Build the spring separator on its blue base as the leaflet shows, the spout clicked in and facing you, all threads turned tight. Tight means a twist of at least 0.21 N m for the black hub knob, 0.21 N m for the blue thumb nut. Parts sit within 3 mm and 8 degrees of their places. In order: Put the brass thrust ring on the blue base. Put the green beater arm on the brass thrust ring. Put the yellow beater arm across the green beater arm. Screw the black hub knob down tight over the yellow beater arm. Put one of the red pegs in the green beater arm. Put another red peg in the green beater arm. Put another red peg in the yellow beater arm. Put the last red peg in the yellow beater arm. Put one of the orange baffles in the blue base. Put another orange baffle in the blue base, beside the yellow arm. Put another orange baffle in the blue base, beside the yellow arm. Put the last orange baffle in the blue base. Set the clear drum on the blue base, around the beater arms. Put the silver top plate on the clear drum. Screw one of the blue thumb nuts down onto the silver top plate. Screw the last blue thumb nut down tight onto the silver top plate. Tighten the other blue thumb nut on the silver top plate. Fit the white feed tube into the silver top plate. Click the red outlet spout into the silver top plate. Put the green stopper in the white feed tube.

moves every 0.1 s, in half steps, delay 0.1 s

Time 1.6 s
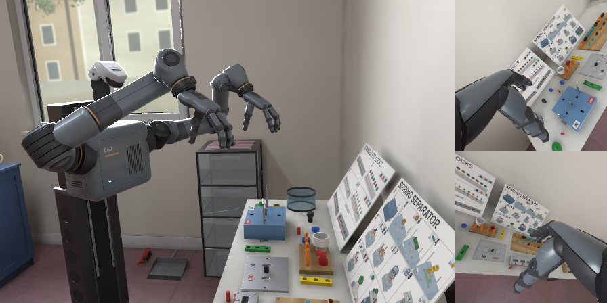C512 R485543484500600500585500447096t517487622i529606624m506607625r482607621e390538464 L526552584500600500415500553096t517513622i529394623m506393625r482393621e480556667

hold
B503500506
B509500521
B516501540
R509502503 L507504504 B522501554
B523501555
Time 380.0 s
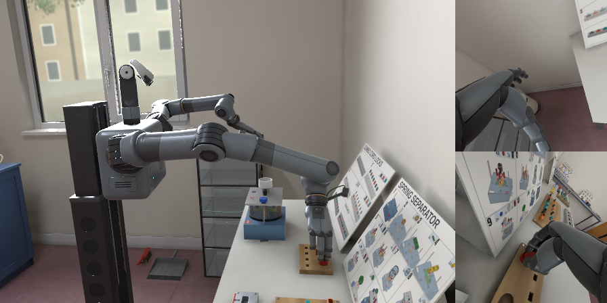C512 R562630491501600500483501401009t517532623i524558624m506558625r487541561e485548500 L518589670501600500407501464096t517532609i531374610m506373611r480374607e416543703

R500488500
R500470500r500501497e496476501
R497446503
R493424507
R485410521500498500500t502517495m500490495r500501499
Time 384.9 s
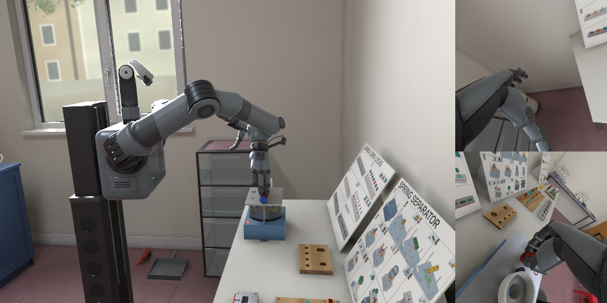C512 R526602554500600502490502401008t517533623i524557624m506558624r486543557e479519515 L518589670501600500407501464096t517532609i531374610m506373611r480374607e416543703

R500496500
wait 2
Rt501511497i500495498m500494497
Rt499500500i500499500m500499500
Rt500499500i500501500m500501500
Rt500499500i500501500m500501500
R500498500t500499499i500502499m500502499
Rt500498500i500503500m500502500
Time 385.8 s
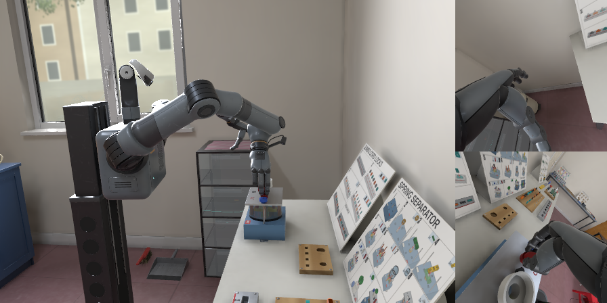C512 R526601554500600502490502401013t517530624i525559625m506560625r486543557e479519515 L518589670501600500407501464096t517532609i531374610m506373611r480374607e416543703

Rt500491500i501510500m500510499r500498504
Rt500492500i501510500m500510499r500498506
Rt500496500i501507500m500507499r500498507
Rm500502500r500499505
Rr500499504
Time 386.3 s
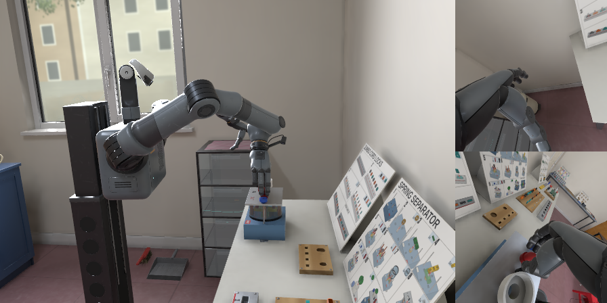C512 R526601554500600502490502401030t517523623i526569624m506570624r487541563e479519515 L518589670501600500407501464096t517532609i531374610m506373611r480374607e416543703

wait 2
Rr500500501 Lt500500501i500501501
Lt500497504i499505505m500503503r501509504
Lt500490508i499511509m500509507r504544508
Lt500484510i498519512m500516511r507577485
Lt500486508i499512507m500515510r506570460
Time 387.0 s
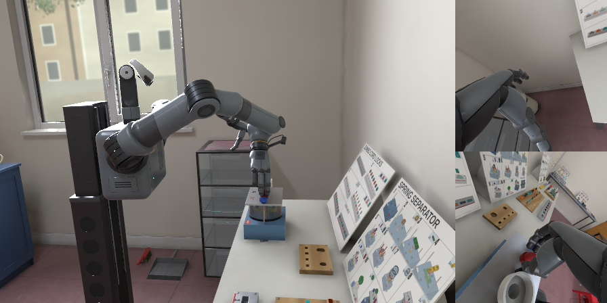C512 R526601554500600502490502401030t517524623i526569624m506570624r487540567e479519515 L518589670501600500407501464096t517528614i531379615m506376614r481389613e416543703

Lt500490505i499509505m500511507r503540454
Lm500506503
Lr500502490
Lr500500497
R500490500 L501492496t500494502i499510502m500506500
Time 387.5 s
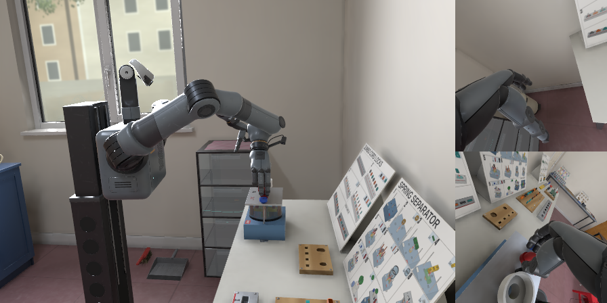C512 R526601554500600502490502401030t517524623i526569624m506570624r487540567e479519515 L518589670501600500407501464096t517514622i529394623m506393625r487460568e416543703

R500472500 L501478490t500489502i498516502m500511500r500500499
R500454497500498500500 L504474470500498500500t500488502i499515501m500512500
R499446496500496500500 L509482442t499489500i499511500m500512500
R495440482500492500500 L512496422501498501500t499490500i499510500m500512500
R492432459500484500500 L516510415t500490500i499511500m500512500
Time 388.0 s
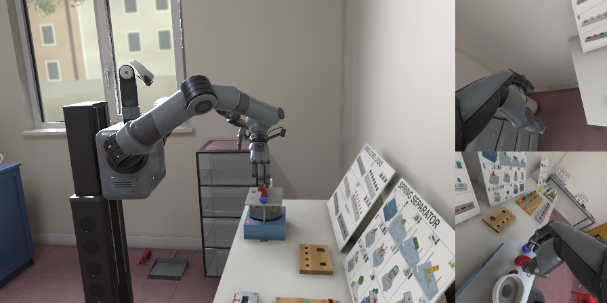C512 R526592553500600502491502400030t517524623i526569624m506570624r487540567e477515514 L519585663501600500407501463075t517500624i527411625m506406625r487460567e421540703

R486434434500476500500e447456437 L516520415500496500500t500489500i499511500m500512500
R480446414500470500500 L512526416t500490500i499511500m500512500
R477458403500464500500 L510534418500496500500t500491500m500512500e577454466
R477470397499460499500 L512540422t500491500i499506500m500507500e579452456
R477480394497460500500 L513546426499496499500t500490500i500504500m500505500e579464454
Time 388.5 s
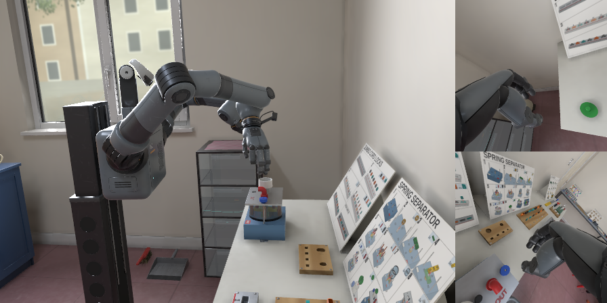C512 R522577535500600502516502401030t517524623i526569624m506570624r487540567e462506495 L523591640500600500408500461042t517485624i526428625m506425625r487460567e442528696

R477486394499458501500 L512554431499496499500t500499499i500504499m500502499
R476492396500456500500 L509562439t501491498i499507498m500508498r500500498
R474498394499456499500 L508568446500498500500t500497500i500501500m500502500r500501500
R474504394497458500500 L508572455500496500500t500491499i500503500m500502500r500500499
R477512394499458501500 L507576465t499501501i500497501m500498501r500500501
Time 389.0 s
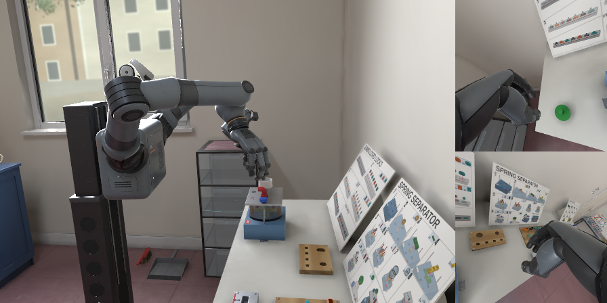C512 R515574506501600501554501416030t517524623i526569624m506570624r487540567e436515467 L526607622500600500409500458024t517474623i525435624m506434624r487460566e463522682

R477518397500460500500 L504576476499498499500t500501500e550518460
R476528399499464499500 L503568489e538520470
R477538408499468499500 L500552494t500501500e527518478
R482548424499474501500 L499536499
R488548446499482501500 L499520501
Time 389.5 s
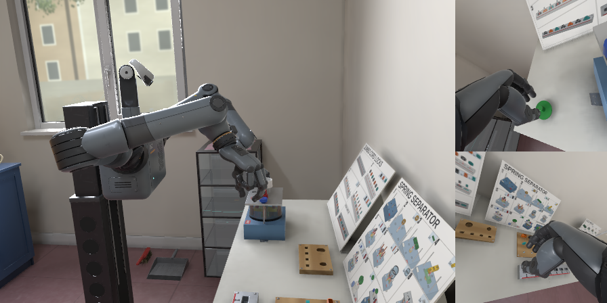C512 R509580478501600501581500441030t517524623i526569624m506570624r487540567e408542454 L528625616500600500410500456026t517474623i525432625m506432625r487460567e476527673

R494542472499488499500 L500508503
R497528492
R499512499500498500500
hold
hold
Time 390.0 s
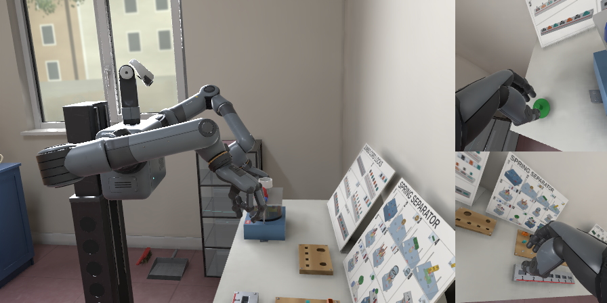C512 R508589471501600500586499450030t517524623i526569624m506570624r487540567e401548454 L527628616501600500410500456026t517475623i525432625m506432625r487460567e477528672

L501506499
L501512499503500500500
L500522500
L501528501
L500526500
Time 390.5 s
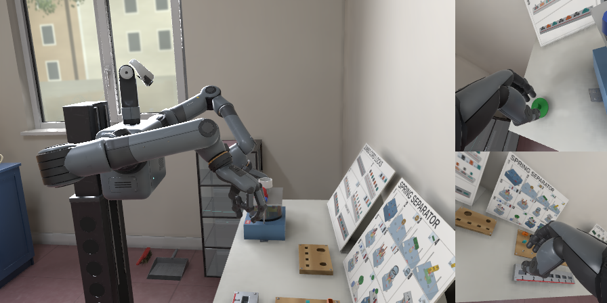C512 R508589470501600500586499450030t517524623i526569624m506570624r487540567e401548454 L528631616500600501410501456026t517475623i525432625m506432625r487460567e479529671

L500520500
L499510501
hold
hold
L500500500
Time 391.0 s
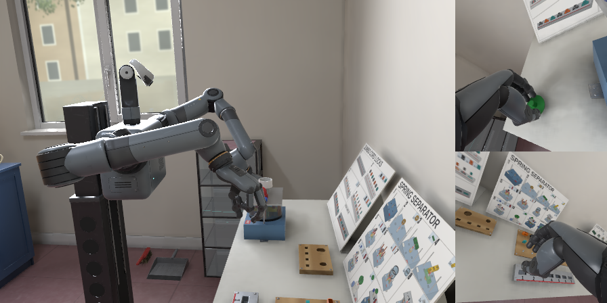C512 R508589470501600500586499450030t517524623i526569624m506570624r487540567e401548454 L528635616501600501410501456026t517475623i525432625m506432625r487460567e481532669

Lt500497500i500503500m500503500
Lt500495500i499506500m500505500
Lm500505500
Lt500496500i499506500m500505500
Lt500496500i499506500m500505500
Li499506500m500505500
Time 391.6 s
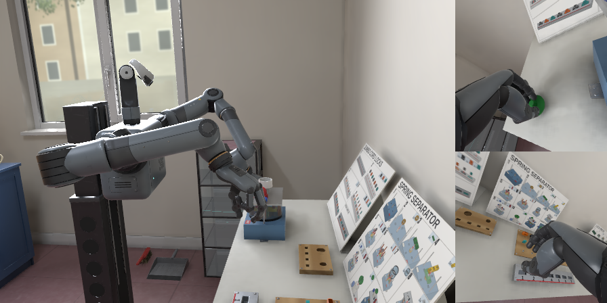C512 R508589470501600500586499450030t517524623i526569624m506570624r487540567e401548454 L528635616501600501410501456014t517469623i525439625m506438625r487460567e481532669

Lt500496500i499506500m500505500
Lt500496500i499507499m500505500
Lt500499500i500502499m500501500
Lt501494498i500504498m500502498r500500499
Lt501487496i500506498m500504497r500500497
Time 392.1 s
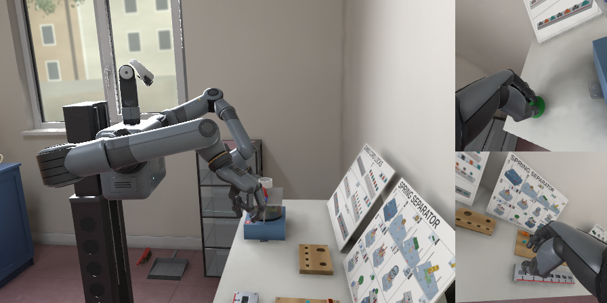C512 R508589470501600500586499450030t517524623i526569624m506570624r487540567e401548454 L528635616501600501410501456007t517468624i524445625m506443625r487460567e481532669

Lt502483494i499508497m500507496
Lt502485495r500500497
Lt502485495i499509497m500508497r500500497
Lr500500497
Lr500500497
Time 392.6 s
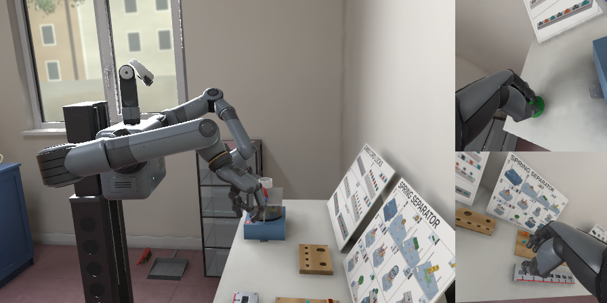C512 R508589470501600500586499450030t517524623i526569624m506570624r487540567e401548454 L528635616501600501410501456004t517465623i524446625m506443624r487460562e481532669

hold
L500496500r500499497
L500474500
L500448497
L500422489500498500500r500499499
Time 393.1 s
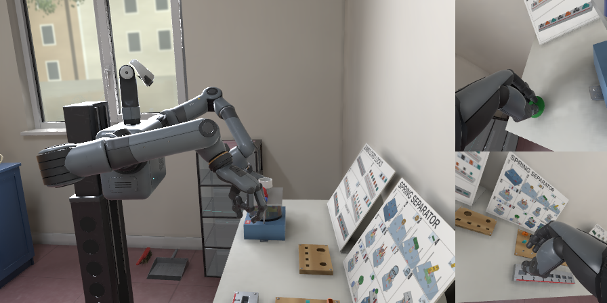C512 R508589470501600500586499450030t517524623i526569624m506570624r487540567e401548454 L528632616501600501410501456004t517465623i524446625m506444625r487459558e480531670

L501404479
L501398465500498500500
L501400453500498500500e488458480
L503406439501498499500
L505414429501496499500
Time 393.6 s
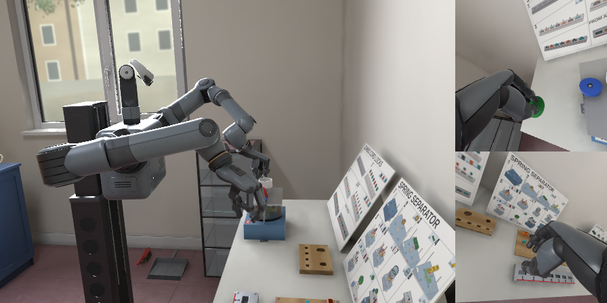C512 R508589471501600500586499450030t517524623i526569624m506570624r487540567e401548454 L528606607501600501411502454004t517465623i524446625m506444625r487458557e474521670

L504424421
L504432412500498500500
L504442407500498500500
L504454404500498500500
L504476407500498500500e519490412
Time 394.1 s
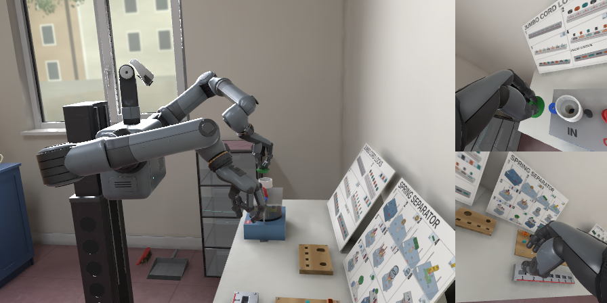C512 R508589471501600500586499450030t517524623i526569624m506570624r487540567e401548454 L529587584501600502412502452004t517465623i524446625m506444625r487458557e478513654

L503496417500498500500
L501516450
L501526484
L501520501
hold
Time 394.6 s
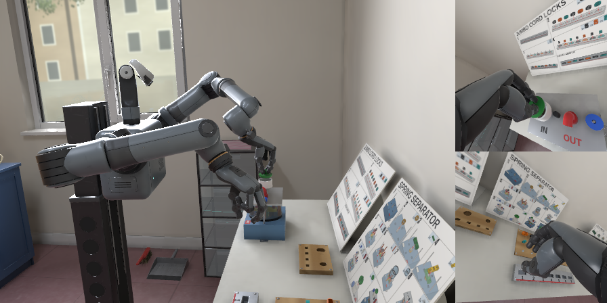C512 R508589470501600500586499450030t517524623i526569624m506570624r487540567e401548454 L529588569501600502413502451004t517465623i524446625m506444625r487458557e483514638

hold
L500500500
hold
hold
hold
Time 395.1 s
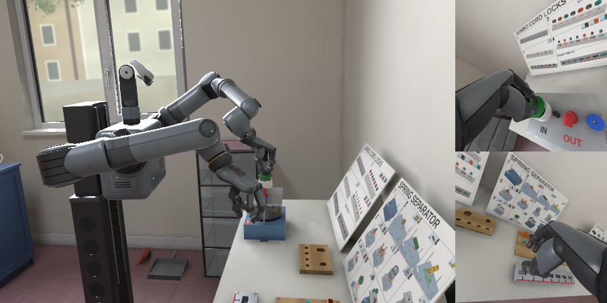C512 R508589470501600500586499450030t517524623i526569624m506570624r487540567e401548454 L530589569501600502413502451004t517465623i524446625m506444625r487458557e483514638

hold
L499502501499500499500
L497504503496500499500
L497506503
L499508501
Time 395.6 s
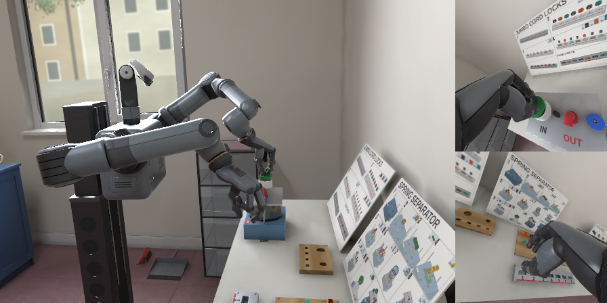C512 R508589470501600500586499450030t517524623i526569624m506570624r487540567e401548454 L529589570502600500413502451004t517465623i524446625m506444625r487458557e483514639

L500512500
L500516500
L500512500
hold
hold
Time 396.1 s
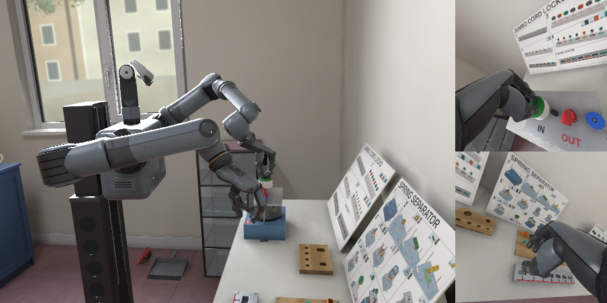C512 R508589470501600500586499450030t517524623i526569624m506570624r487540567e401548454 L529592570502600500413502451004t517465623i524446625m506444624r487458557e483515638

Lt501489497i500506498m500506498r500499499
Lt500496499i500502499m500502499r500499500
Lt500501500i500499500m500499500r500501500
Lt500501500r500501501
Lt500501500i500498500m500498500
Lt500502500i500498500m500498500
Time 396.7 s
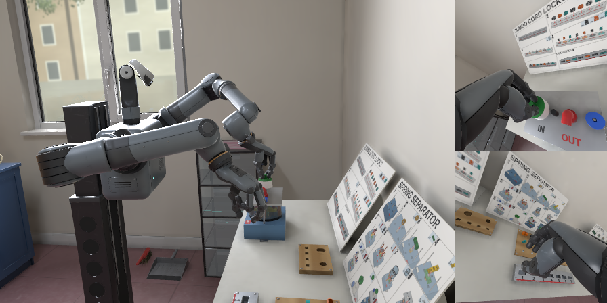C512 R508589470501600500586499450030t517524623i526569624m506570624r487540567e401548454 L529592570502600500413502451008t517468624i524445625m506442625r487458557e483515638

Lt500505500i501492500m500493500r500500501
Lt500509500i501487500m500490500r500501505
Lt500506500i501490500m500492500r500502506
Lt500502500r500501506
Lr500500504
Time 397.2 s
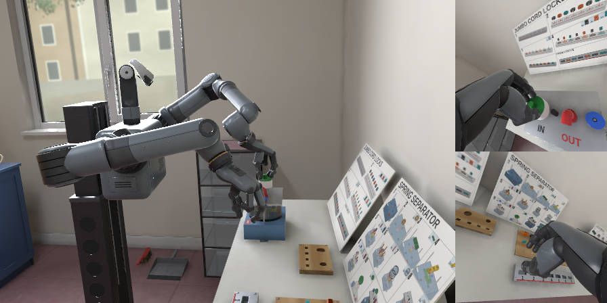C512 R508589470501600500586499450030t517524623i526569624m506570624r487540567e401548454 L529592570502600500413502451027t516475624i525432625m506432625r487460563e484515638

Lr500500503
hold
hold
L501498501
hold
L499498501
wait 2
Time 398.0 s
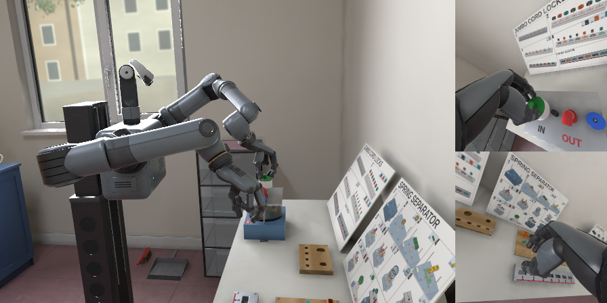C512 R508589470501600500586499450030t517524623i526569624m506570624r487540567e401548454 L529592570502600500413502451026t517474624i525432625m506432625r487460566e483515639

L500500500
hold
L500498500
L500482500
L500462503
L495444511500502500500
L490434524500506500500
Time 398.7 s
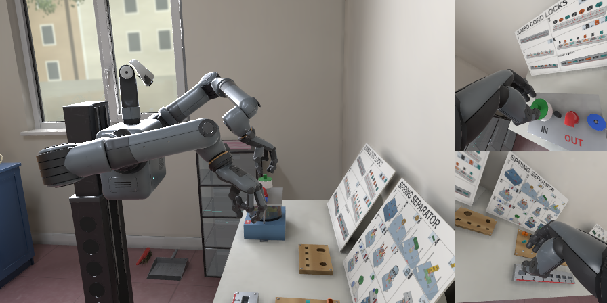C512 R508589470501600500586499450030t517524623i526569624m506570624r487540567e401548454 L529587571502600500413502451026t517474624i525432625m506432625r487460566e482514639

L482434547500508500500
L473438568500510500500
L467452583500512500500
L465464588501514501500
L465476591500514503500e438508599
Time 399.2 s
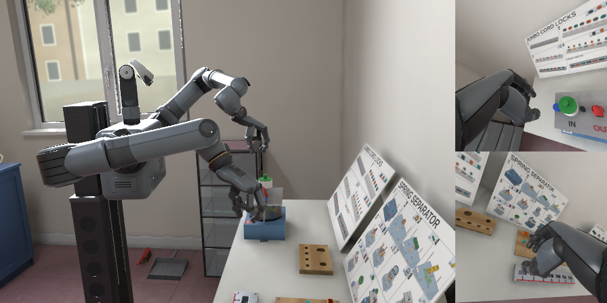C512 R508589470501600500586499450030t517524623i526569624m506570624r487540567e401548454 L523571587503600500408502460026t517474624i525432625m506432625r487460566e473509658

L465486594500514503500e431518597
L463494595501514501500e425530594
L462502594501512501500
L463510592501512501500
L466520590503512503500
